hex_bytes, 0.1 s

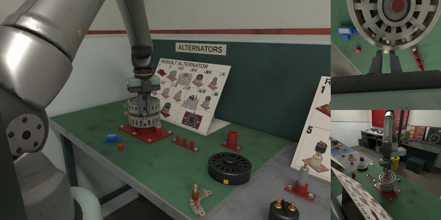R -79 277 821, 0 100 0, 94 0 35, 15. Base. Camera 404, 0 32 95, 100 1 0

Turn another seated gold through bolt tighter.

8008008008008007DEEDE800800800
